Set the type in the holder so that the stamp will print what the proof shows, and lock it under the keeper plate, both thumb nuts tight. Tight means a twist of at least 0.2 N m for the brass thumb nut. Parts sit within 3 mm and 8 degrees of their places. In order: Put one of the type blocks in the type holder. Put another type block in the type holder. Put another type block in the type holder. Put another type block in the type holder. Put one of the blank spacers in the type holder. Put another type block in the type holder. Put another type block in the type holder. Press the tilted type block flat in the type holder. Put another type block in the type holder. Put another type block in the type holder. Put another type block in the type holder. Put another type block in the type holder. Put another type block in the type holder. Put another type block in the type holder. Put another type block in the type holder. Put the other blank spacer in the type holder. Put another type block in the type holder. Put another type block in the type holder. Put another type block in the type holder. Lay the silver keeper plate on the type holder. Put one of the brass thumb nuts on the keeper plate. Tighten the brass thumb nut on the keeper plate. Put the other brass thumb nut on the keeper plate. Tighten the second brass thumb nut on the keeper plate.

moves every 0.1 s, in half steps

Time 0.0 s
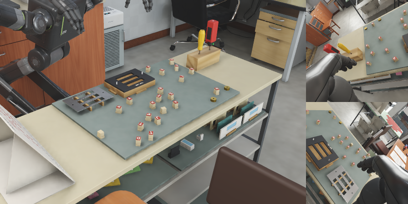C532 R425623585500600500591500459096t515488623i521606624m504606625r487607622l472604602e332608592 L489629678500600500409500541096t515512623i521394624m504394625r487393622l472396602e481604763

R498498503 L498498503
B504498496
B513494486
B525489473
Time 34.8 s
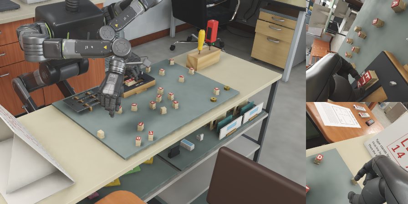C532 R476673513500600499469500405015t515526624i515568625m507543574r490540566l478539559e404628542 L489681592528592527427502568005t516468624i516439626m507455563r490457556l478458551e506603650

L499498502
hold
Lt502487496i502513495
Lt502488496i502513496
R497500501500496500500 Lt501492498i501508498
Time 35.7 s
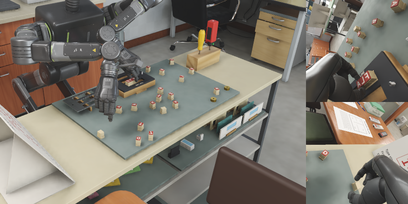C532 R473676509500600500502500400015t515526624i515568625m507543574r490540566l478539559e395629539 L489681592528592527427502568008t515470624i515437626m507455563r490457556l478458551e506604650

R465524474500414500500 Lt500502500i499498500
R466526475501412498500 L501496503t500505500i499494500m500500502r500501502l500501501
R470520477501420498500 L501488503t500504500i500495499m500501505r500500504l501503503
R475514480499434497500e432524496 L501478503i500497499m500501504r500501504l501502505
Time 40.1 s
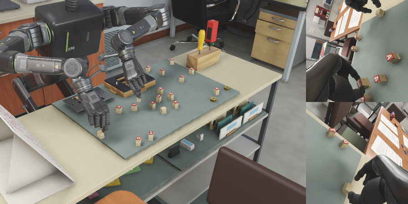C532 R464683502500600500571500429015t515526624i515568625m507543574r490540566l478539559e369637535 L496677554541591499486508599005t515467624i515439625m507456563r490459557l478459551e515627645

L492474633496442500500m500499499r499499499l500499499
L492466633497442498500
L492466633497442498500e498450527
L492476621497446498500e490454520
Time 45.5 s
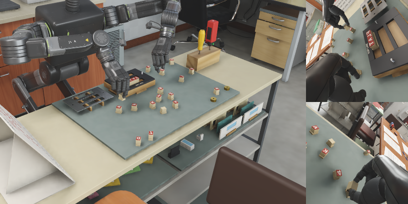C532 R481676551505600495569493428006t515531624i516560625m507545563r490541557l478542551e387629537 L520675607516598491554499584014t515474624i515432625m506457574r490460566l479461559e532629707

R534468605498498496500e574470524 L553504521506576509500e510530469
R538468622e591466535 L561516523511588509500e511532439
R544476632497498498500e604470545 L567528524513596510500e508528414
R544488635495498497500e609474555 L567534524514600508500e503524387
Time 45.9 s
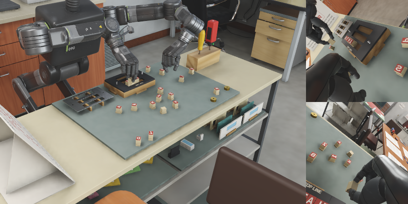C532 R489671576507599492570489429006t515531624i516560625m507545562r490542556l478542551e404622544 L533679612503600491592500539014t515474624i515432625m506457574r490460566l479461559e534635698

R541496628496498495500e605480562 L564528522514594504500e495514382
R536498613 L554514519514584499500e485506386
R525502586499500497500 L540504515511566497500e482500410
R515512560 L526502511509546496500
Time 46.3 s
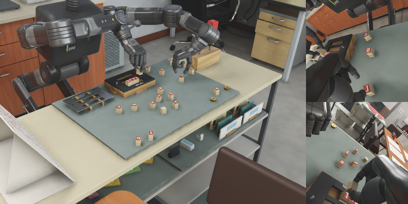C532 R495671597510599491570487430006t515531624i516560625m507545562r490542556l478542551e422618556 L543682616498600497599501487014t515474624i515432625m506457574r490460566l479461559e532636678

R507528535 L514504508507528497500
R503540514
R499534502
hold
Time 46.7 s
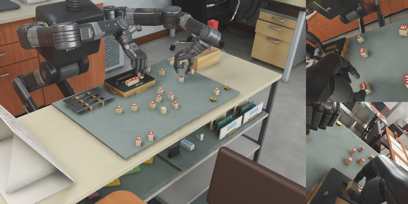C532 R496678600509599491570487429006t515531624i516560625m507545562r490542556l478542551e427622559 L545683616499600500598501479014t515474624i515432625m506457574r490460566l479461559e531637673

R497502501498498499500
L497496501501500498500
hold
hold
L497498501
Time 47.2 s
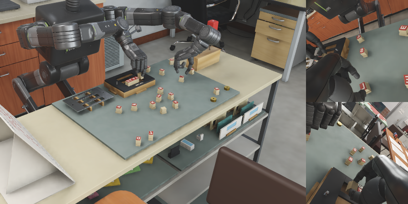C532 R496678600510599490570486430006t515531624i516560625m507545562r490542556l478542551e427622559 L545682616499600500598501479014t515474624i515432625m506457574r490460566l479461559e531637673

R495498497 L496498500
L495498497
hold
hold
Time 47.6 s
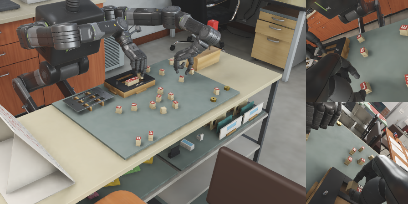C532 R496678599510599490570486430006t515531624i516560625m507545562r490542556l478542551e427622558 L544683616499600500598501479014t515474624i515432625m506457574r490460566l479461559e531637673

hold
R496498500500502500500
R495500497501504498500t502514496r500501499
R491502495500506496500
R491506495500506496500
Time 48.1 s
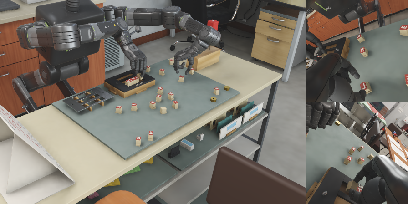C532 R496679599511599490568485428006t515531624i516560625m507545562r490543556l478542551e426623558 L545683616499600500598501479014t515474624i515432625m506457574r490460566l479461559e531637673

R491508499
R495506501
R496500502503500502500
R497500501507500507500
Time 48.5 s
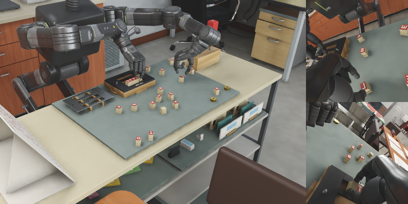C532 R495680599511599491567486427006t515531624i516560625m507545562r490543556l478542551e426624558 L545683616499600500598501479014t515474624i515432625m506457574r490460566l479461559e531637673

R500502496515500514500
R501504494517500515500
R500506493513500510500
R498506496
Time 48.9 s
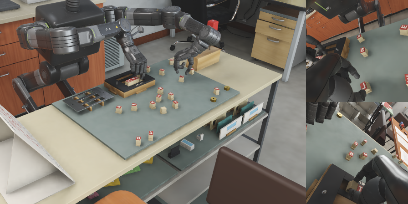C532 R495681598502600500568498427006t515532624i516560625m507545562r490543556l478542551e425626556 L545683616499600500598501479014t515474624i515432625m506457574r490460566l479461559e531637673

hold
R497498501500500500500
hold
hold
Rt501507498i501492497 L497498501
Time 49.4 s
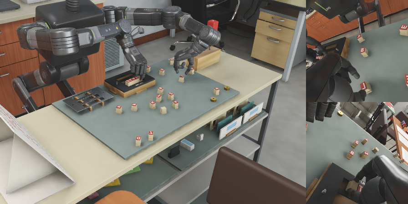C532 R495682598502600500568499427006t515532624i516560625m507545562r490543556l478542551e425626556 L545683616499600500598501479014t515474624i515432625m506457574r490460566l479461559e531637673

R497500501t499500500i500499500
Rt500499500i500501500
Rt500499500i500502500
Rt501498500i500502500
